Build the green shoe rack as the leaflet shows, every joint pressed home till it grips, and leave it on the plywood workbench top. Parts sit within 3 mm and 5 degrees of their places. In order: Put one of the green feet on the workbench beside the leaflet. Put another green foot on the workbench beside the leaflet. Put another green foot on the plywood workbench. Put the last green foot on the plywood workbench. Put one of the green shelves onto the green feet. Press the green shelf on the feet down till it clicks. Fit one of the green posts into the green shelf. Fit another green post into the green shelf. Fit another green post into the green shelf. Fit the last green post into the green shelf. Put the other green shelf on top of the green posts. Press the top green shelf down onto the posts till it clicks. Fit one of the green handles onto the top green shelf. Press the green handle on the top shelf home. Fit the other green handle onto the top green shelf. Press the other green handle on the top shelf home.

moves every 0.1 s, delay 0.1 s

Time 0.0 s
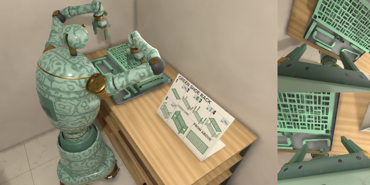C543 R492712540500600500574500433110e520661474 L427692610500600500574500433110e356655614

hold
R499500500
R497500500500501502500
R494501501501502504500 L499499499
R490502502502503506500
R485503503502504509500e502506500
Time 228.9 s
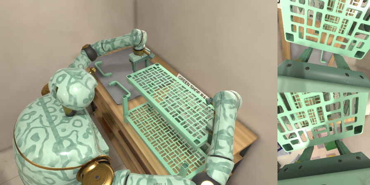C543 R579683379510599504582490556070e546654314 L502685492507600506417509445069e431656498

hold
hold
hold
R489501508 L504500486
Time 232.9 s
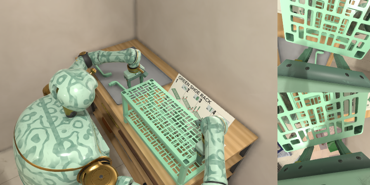C543 R570705369509600503583491555070e545666300 L494706483506600506417508445069e422669500

R496499502 L500498495
R499499497 L496498501
R502496494 L495495504
R503491494 L496491505
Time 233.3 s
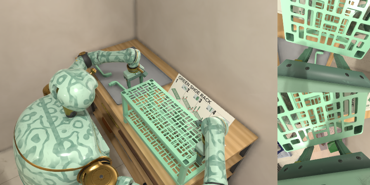C543 R570705369507600505583491555070e544667299 L493706483507600504417508445069e421669500

R502485496 L498485503
R500481498 L498481500
R495480499 L496481494e501490500
R487483499499500501460 L494483488499500501460e500491500
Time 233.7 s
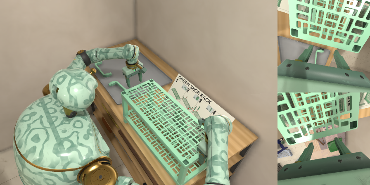C543 R571700367507600505584492554070e544664298 L492701485507600504417508445069e420666501

R475490498499500502460 L490490477498500502460
R465496498499501503460 L486496467497500502460
R459499498498501504463 L483500462497500502470
R458500498498500504500 L483501462497500503500
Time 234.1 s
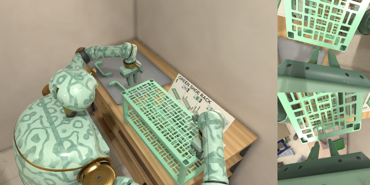C543 R561695367505600504584494554030e543660296 L488696476505600502417505444015e420662501

R463503498499500504500 L485503467497500503500
R471505498 L489504473497500502500
R483507499499500502500 L493507483
R492509500 L497509492
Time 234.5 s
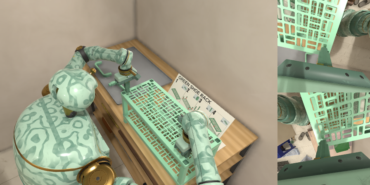C543 R546696366501600502584498554000e543658294 L482697462502600498417501444000e421660500

R497509501500500501500 L499509498
R499507500 L500507500
R500504499 L499504499
R500502500 L499502499
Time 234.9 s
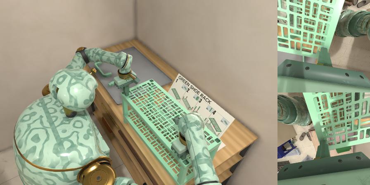C543 R544700366499600501584500554000e543660294 L481701460502600497417500444000e421662501

L500501500
hold
hold
R499501500
R499503500 L500504500
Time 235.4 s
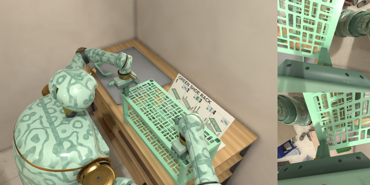C543 R544700366499600501584500554000e543660294 L481701460502600497417500444000e421662501

R499506500 L500507500
R500509500 L500509500
R500511501 L500511500
R500513501 L501513500499500501500
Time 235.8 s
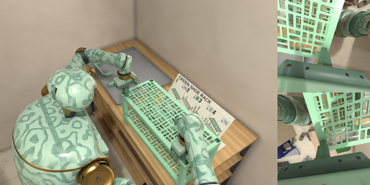C543 R544700366500600502584499554000e543660294 L481701460503600498417501444000e421662501

L501514500
R500514501
hold
hold
R500503501 L501504501
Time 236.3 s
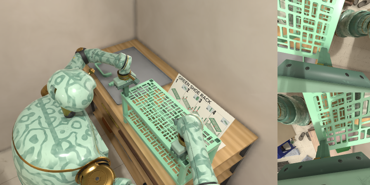C543 R543700366501600501584498554000e543660295 L481701459502600498417501444000e421662500

R501494502 L502494501
R504487504 L504488503
R507484505 L507484505
R517490511 L517489511
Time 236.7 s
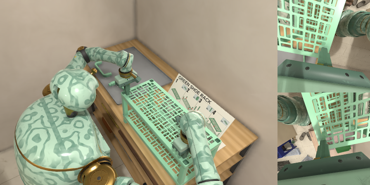C543 R545697367499600501584500553000e543659295 L483698461501600497417499444000e422661500

R528496519 L528496518
R534500523 L535501523500500501500
R535501524499499500500 L536501524
R535501524 L535500524501500500500
